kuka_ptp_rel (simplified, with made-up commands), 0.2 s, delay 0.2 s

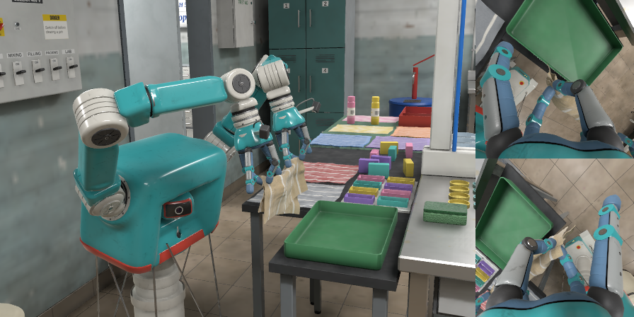R joints 148 64 -104 94 -60 83 49, 502 -187 195, 31 3 -95, -95 -9 -31, 0, tips 0 -6 121, 83 0 119, 0 8 121, -75 0 122. L joints 154 37 -105 79 -52 82 69, 484 27 197, 31 3 -95, 95 8 31, 0, tips 0 5 122, 75 0 122, 0 -8 122, -75 0 122. Torso joints 189. Base. Camera 1018 -1136 509, -51 83 -24, 86 52 -3

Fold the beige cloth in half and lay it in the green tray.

R: PTP_REL {A1 -0.36, A2 -0.20, A3 0.21, A4 -0.37, A5 0.06, A6 -0.09, A7 -0.77}
R: GRIP(0.0)
L: PTP_REL {A1 -0.13, A2 -0.31, A3 -0.12, A4 -0.52, A5 0.17, A6 0.30, A7 0.37}
SET_base({forward -0.9, left 0.0, turn_left 0.04})
